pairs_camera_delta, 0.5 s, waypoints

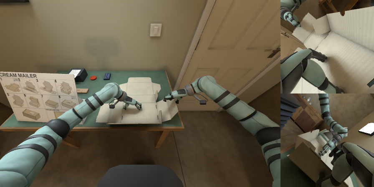R 172 55 556, -32 63 71, -95 -20 -24, 30, tips 13 10 91, 13 69 91, 5 37 62. L -51 104 634, 3 66 75, -100 2 3, 81, tips 13 10 102, 18 -89 104, 4 -90 105. Base. Head 0 40. Camera 553, 0 -67 -74

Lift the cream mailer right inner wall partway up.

R: position x=-91 y=-19 z=-22 rotation rx=-0.1 ry=+5.8 rz=-5.5 grip=-1 thumb thumb_x=+0 thumb_y=+0 thumb_z=+0 index index_x=+0 index_y=+0 index_z=+0 middle middle_x=+0 middle_y=+0 middle_z=+0 | L: position x=-1 y=+9 z=+9 rotation rx=-0.5 ry=-0.6 rz=+0.5 grip=-9 thumb thumb_x=+2 thumb_y=-4 thumb_z=+1 index index_x=+0 index_y=+0 index_z=+0 middle middle_x=+1 middle_y=+4 middle_z=+2 | base forward=+0 left=+0 turn_left=+0.0
